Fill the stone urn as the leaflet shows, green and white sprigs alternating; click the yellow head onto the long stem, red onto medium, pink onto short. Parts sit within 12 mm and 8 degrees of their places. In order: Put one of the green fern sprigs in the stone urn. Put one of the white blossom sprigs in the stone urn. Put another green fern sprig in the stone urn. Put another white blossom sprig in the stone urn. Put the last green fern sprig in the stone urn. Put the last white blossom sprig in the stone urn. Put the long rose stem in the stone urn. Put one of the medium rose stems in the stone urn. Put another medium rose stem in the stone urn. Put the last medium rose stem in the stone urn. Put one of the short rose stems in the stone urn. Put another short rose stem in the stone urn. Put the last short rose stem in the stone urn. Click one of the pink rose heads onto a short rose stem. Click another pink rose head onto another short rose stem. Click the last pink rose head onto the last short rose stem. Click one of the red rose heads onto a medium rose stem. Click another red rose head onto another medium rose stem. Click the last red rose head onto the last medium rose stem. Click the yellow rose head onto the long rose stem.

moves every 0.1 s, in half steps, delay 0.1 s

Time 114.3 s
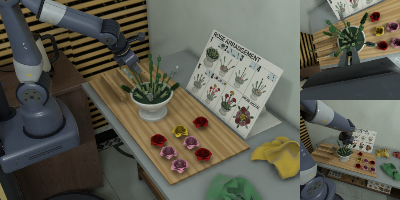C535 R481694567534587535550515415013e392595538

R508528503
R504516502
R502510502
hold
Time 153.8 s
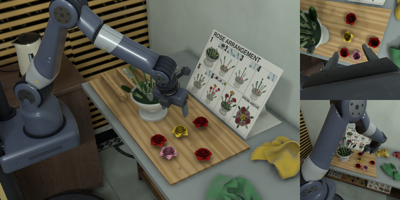C535 R513714525514594532586504449076e437609526

R471574452507466492500
R473580462505470492500
R480570478502476494500
R487556491502482496500
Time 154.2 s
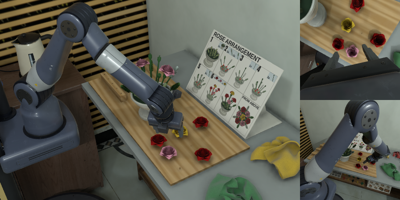C535 R507730516511591540596501471076e443616516

R492538497502490498500
R494526500
R498516500
R500512500
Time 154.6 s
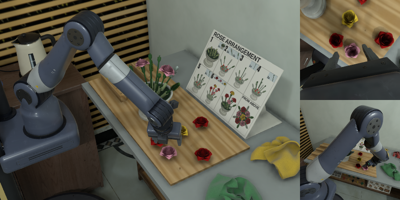C535 R506738515509591542597501478076e448621513

hold
hold
R498498502
hold
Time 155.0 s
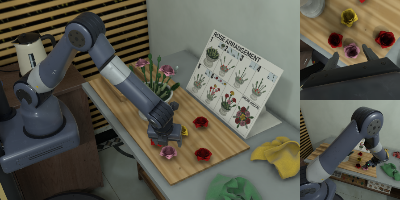C535 R506739515509591541597501477076e449622512

hold
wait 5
R500516500
R502536500
R502546500
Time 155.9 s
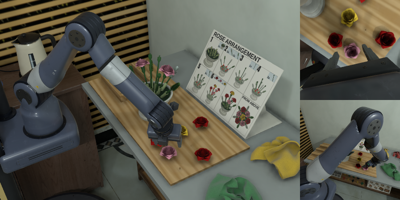C535 R506741515509591541597501477076e450623512

R502544500
R500534500
R500520500500498498460
R498510500500498498460
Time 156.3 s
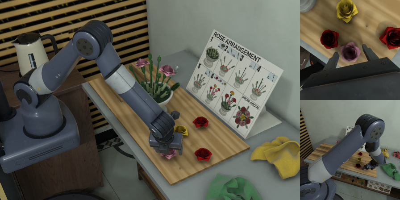C535 R506750515509591541597501477076e454628510

R498504500498500500460
R498502500500502500460
R500500500500500500490
R500500500500500500490
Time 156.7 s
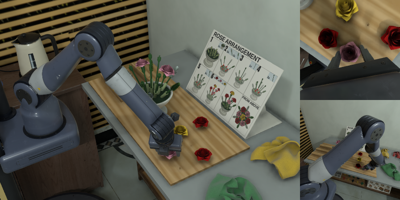C535 R506751515509591541598500478060e455629510

R500500502500500500490
hold
hold
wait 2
R498472500
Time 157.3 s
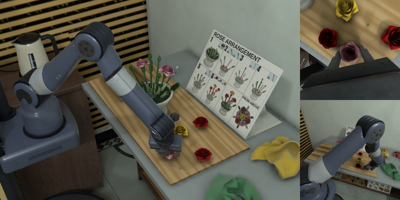C535 R506751515509591541598500478060e455629510

R496440502
R488414505502504498500
R479404508506506496500
R469400514510508497500
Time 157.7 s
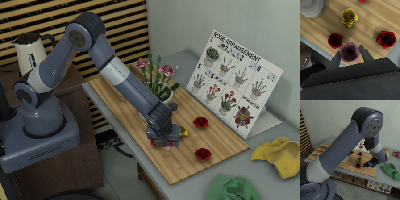C535 R505737516511590542597499476060e449622512

R460404523512510497500
R455412533512510495500
R451418540514510495500
R448424552514512495500
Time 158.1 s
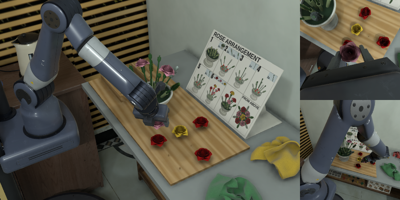C535 R498719520517586548595498469060e433609518

R449430562514514495500
R453436573516512495500
R458442579516512495500
R466450586514512495500
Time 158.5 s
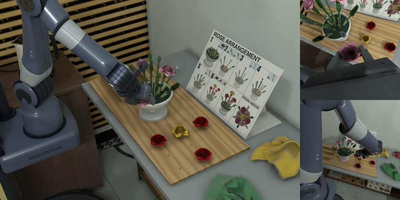C535 R486702536527579556591498459060e415599527

R475456590512510495500
R485466595512510495500
R493478590512508495500
R501494570508506497500
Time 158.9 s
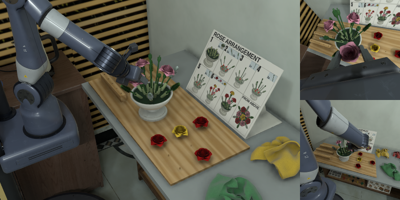C535 R481694556534573560587499451060e400595535

R506508549506504498500
R506518529
R505518512
R504514506
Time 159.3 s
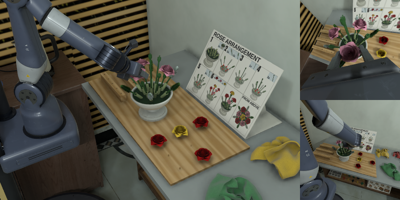C535 R482696565537570561586500449060e399595537

R502510502
R502506500
hold
hold
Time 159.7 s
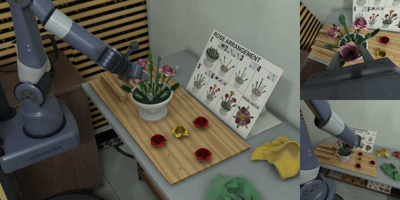C535 R482697566537570561586500449060e402596536

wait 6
R504508502
R506516504498500500500
R504514504
R502506504
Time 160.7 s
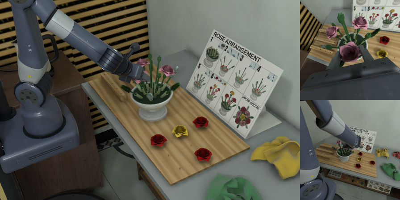C535 R483699566537570561586500449060e404596536

hold
R500500500
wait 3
R500502500
R500506500
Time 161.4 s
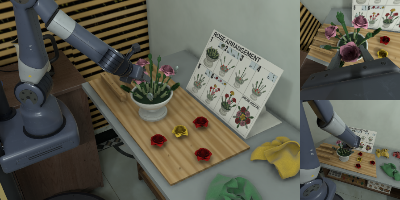C535 R483700567537571561586500449060e405596536

R500508500
R500508502
R502510504
R502510502
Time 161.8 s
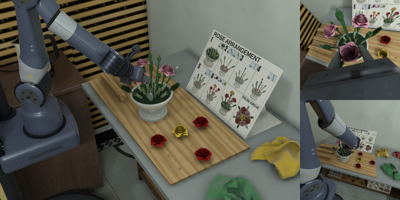C535 R483702567537571561586500449060e406596536

R502510502
R502510502
R502512502
R502516504
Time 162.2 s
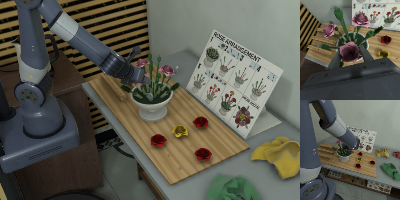C535 R483703568537570561586500449060e408597536

R500500500500500500500
hold
hold
hold
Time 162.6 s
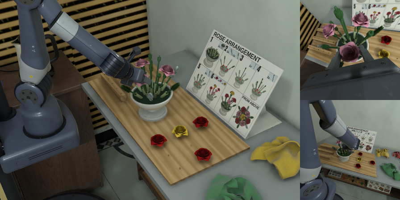C535 R483704568537570561586500449060e408597536

hold
hold
R500498500500500500510
R500498500500500500507
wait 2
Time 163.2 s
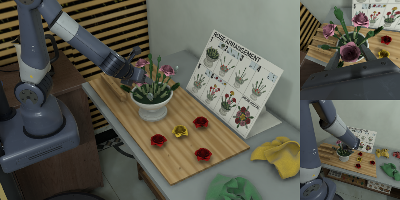C535 R484703568537570561586500449070e408597536

hold
hold
hold
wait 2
R493474489500500500509
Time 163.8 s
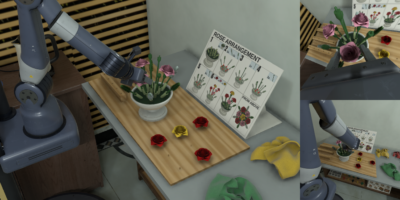C535 R484703568537570561586500449067e408597536

R488448479
R484438469498500502500
R483448457496498502500
R485484435492492503500
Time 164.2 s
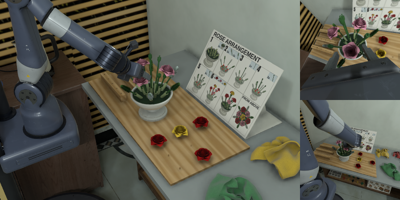C535 R481694564536571561586500449076e399595536

R490522417487488507500
R509546410481484509500
R524560418479480508500
R539570433477478508500
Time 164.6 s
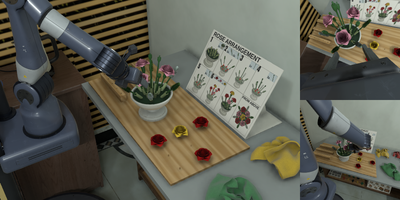C535 R479695550530576558589499455076e402596534

R548578445477480508500
R549586463479482508500
R544594475481482509500
R535594485486488505500
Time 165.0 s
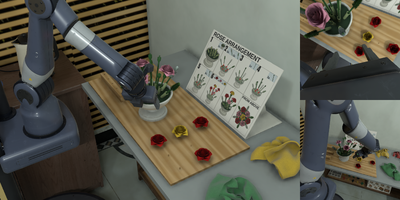C535 R488710536517586549595499469076e423602526

R527590490490494501500
R519570493494496500500
R512552497
R506536498
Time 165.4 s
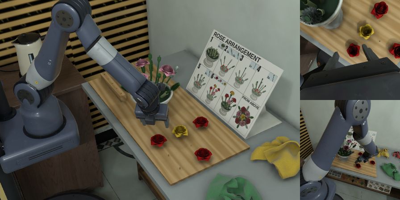C535 R496732532509591541598500478076e440612523

R502526500
R500518500
R500510500
R500504500
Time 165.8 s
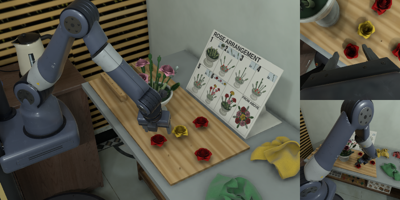C535 R497739532509591541598500478076e445616522

hold
hold
R498518500
R500538498
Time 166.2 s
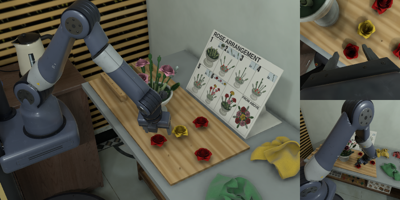C535 R497740532510591541598500478076e445616521

R500546498
R500546500
R500536500
R500522500500500500460
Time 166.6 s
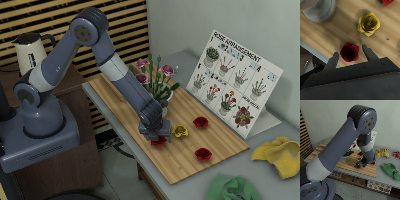C535 R497749532509591541598500478076e451622520

R498510500500500500460
R498504500500500500460
R500500500500502500460
R502500500500500500490
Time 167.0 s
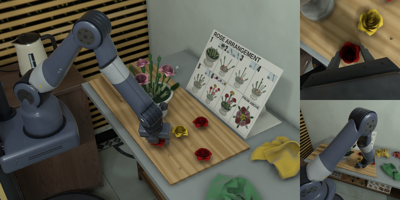C535 R497752532509591541598500478061e453624519

R502500500500500498490
R502500500500500498490
hold
hold
hold
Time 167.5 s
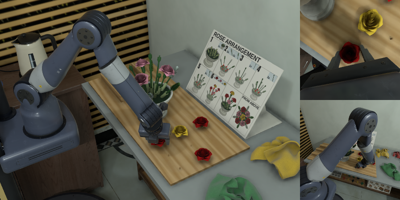C535 R497752532509590542598500478061e453624519

hold
R502472500
R506440500498502500500
R518418503496504500500
R528410506496504502500
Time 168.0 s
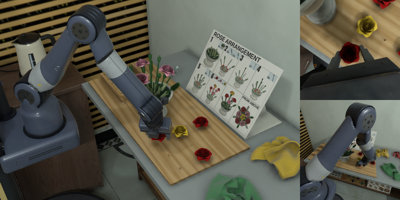C535 R498743532510591540597500477061e449620520

R533404508494504504500
R533402510494506504500
R535402515492508503500
R535404519492508503500
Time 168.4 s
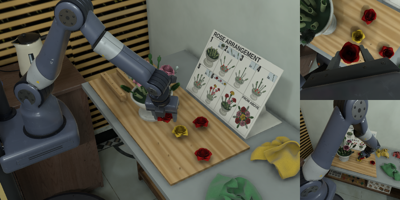C535 R506722534509593536596501473061e440611526

R532408524492508503500
R532408532492508503500
R531412542492508503500
R528418552490510503500
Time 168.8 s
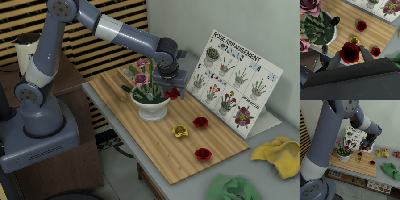C535 R513704539509595530595501468061e434607532

R523428566490510503500
R514440577492510503500
R503456588492510503500
R493468596492508503500
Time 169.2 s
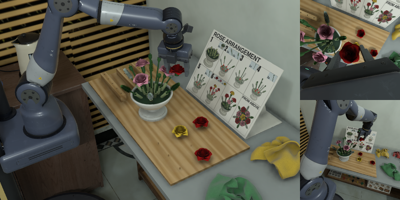C535 R518687556508598521591501460061e432606539

R485480597492508503500
R479488597492508503500
R473494598492508503500
R469498596494508504500
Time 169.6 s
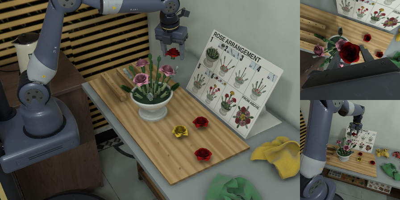C535 R514684578506599513589501454061e431606548

R465500590494506504500
R462500581494506502500
R467504564
R473506544498502502500
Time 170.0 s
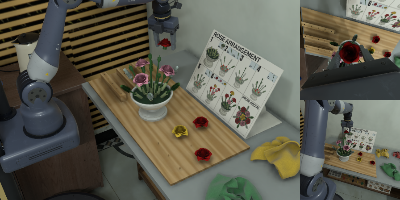C535 R507684597505600507586499449061e430606556

R483512519
R490516503
R494514496
R496508496
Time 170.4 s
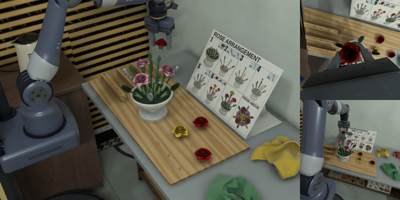C535 R504687601504600506586500449061e429607559

R498504496
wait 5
R498498498
hold
hold
R496510496500500498500
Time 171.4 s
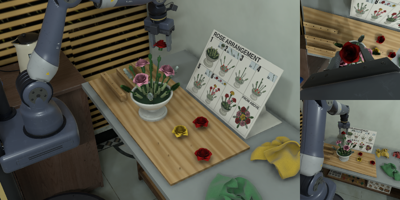C535 R503688601504600507586500449061e429607559

R494520494
R496516494
R498510496
hold
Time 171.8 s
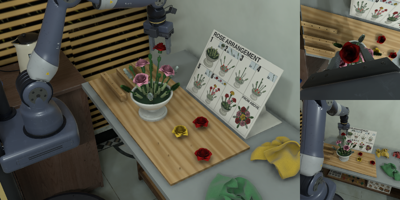C535 R503691600505600507586499449061e428606559

hold
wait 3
R498500498
R496502496
R496506496
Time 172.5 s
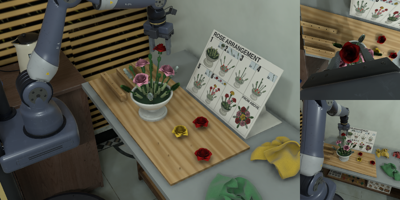C535 R503692600505600507586499449061e429606559

R498508496
R498510496
R496510496
R496510494
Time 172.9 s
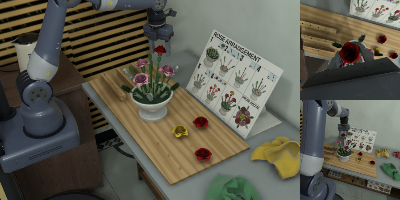C535 R502694599505600507586499449061e429607558

R496508494
R494510494
R494516494500500500500
R495520492
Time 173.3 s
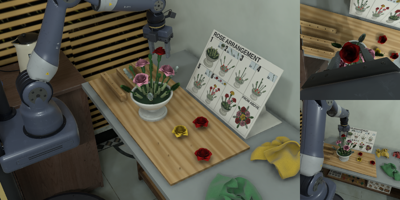C535 R502695599506600507586499449061e428606558

R500498498
hold
hold
hold
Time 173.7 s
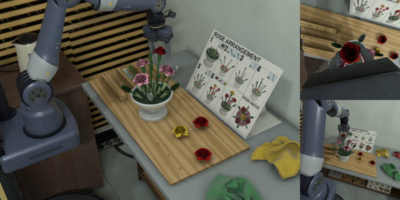C535 R502695599505600507586499449061e428606558

hold
hold
R498498500500500500510
R498496500500500500507
hold
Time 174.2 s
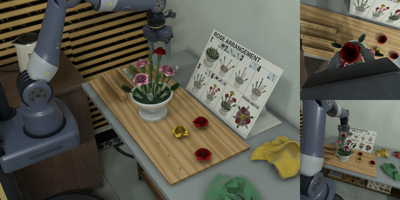C535 R502695599505600507586499449068e428606558

hold
hold
hold
hold
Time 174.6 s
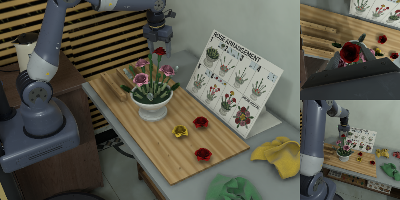C535 R502694599505600507586499449068e428606558

hold
R504474506500500500508
R511446515
R521426516
R535424509502498500500
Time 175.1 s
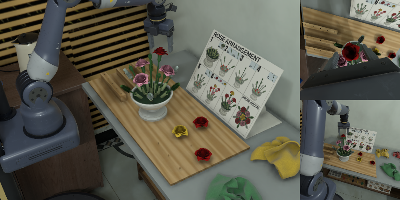C535 R504687601505600507586499449076e428606559

R559440492504494498500
R578468474506490498500
R583498456508488499500
R581524442510486497500
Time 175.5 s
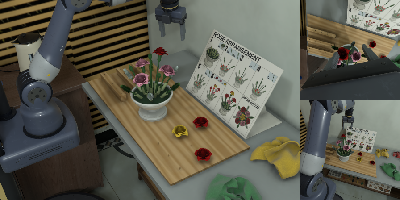C535 R518676599505599511589500454076e436611559

R569540435510484497500
R561548432512482497500
R553554432512482495500
R545558431512482495500
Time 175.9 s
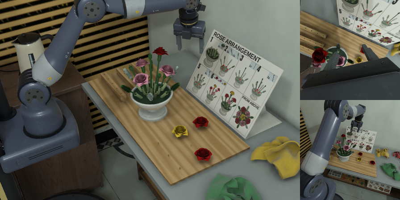C535 R533686585505598520594502466076e447618553

R537566431512480497500
R529570432512480497500
R521576435512482495500
R512582441512482495500
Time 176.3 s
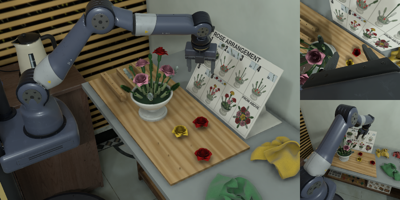C535 R541701570504595530598502480076e456624545

R504586450512484497500
R497590460510484497500
R490592469508486497500
R486590477508488499500
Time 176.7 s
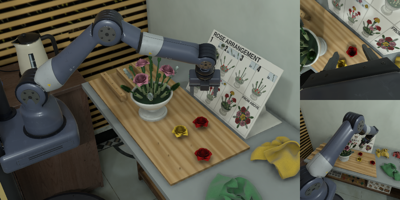C535 R542721560502592539600501493076e462632538

R487572485506492498500
R489554491504496498500
R490536497
R494524498
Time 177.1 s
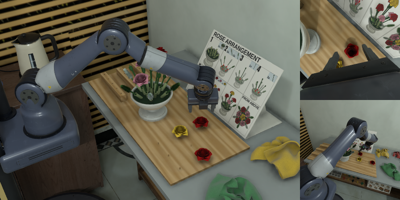C535 R540736557501590543600500498076e466638535

R496516498
R498510500
R498506500
R498500500
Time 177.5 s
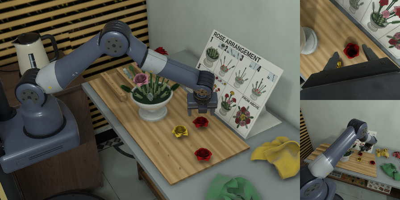C535 R539739557501591542600500498076e468640534

hold
R498498500500498500500
R498498500
hold
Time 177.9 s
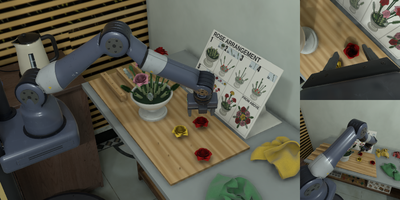C535 R539740557500591542600500499076e468640534

hold
hold
hold
R498498502
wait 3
R498516500
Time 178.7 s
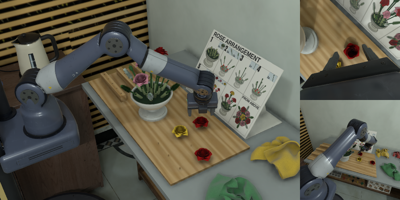C535 R539739557500591542600500499076e468640535

R498534502
R498544502
R498544500
R498534500
